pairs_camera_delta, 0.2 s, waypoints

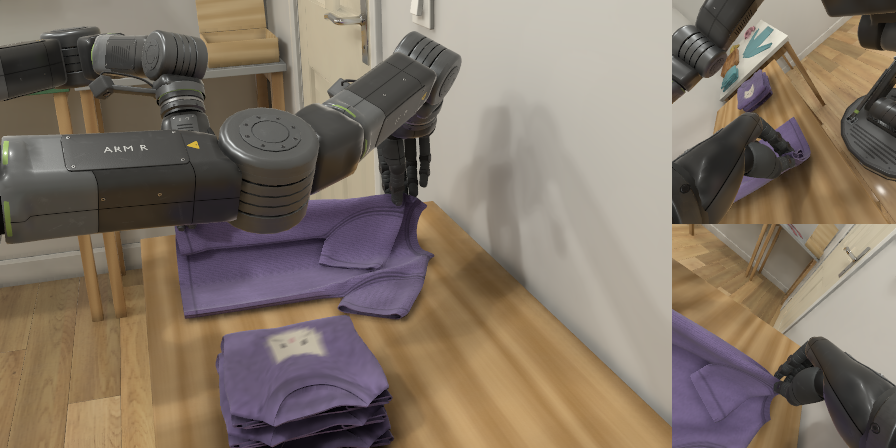R 83 -44 1192, 5 93 37, -17 -36 92, 1, tips 15 37 125, 21 53 126, 1 52 125, -12 48 122, -27 49 109. L -200 -8 1132, 5 93 37, -24 -34 91, 0, tips 16 -38 126, 23 -51 126, 8 -51 126, -12 -47 122, -28 -49 109. Base. Camera 489, -5 -93 -37

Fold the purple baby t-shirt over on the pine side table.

R: position x=-3 y=+8 z=+16 rotation rx=-0.2 ry=+0.9 rz=+0.2 grip=-1 thumb thumb_x=+6 thumb_y=+44 thumb_z=-25 index index_x=-2 index_y=-25 index_z=-13 middle middle_x=+4 middle_y=-12 middle_z=-7 ring ring_x=+0 ring_y=+0 ring_z=+0 little little_x=+0 little_y=+0 little_z=+0 | L: position x=-3 y=+9 z=+16 rotation rx=+0.2 ry=+0.0 rz=+0.1 thumb thumb_x=+5 thumb_y=-45 thumb_z=-26 index index_x=-5 index_y=+26 index_z=-13 middle middle_x=-3 middle_y=+12 middle_z=-7 ring ring_x=+0 ring_y=+0 ring_z=+0 little little_x=+0 little_y=+0 little_z=+0 | base forward=+0 left=+0 turn_left=+0.0
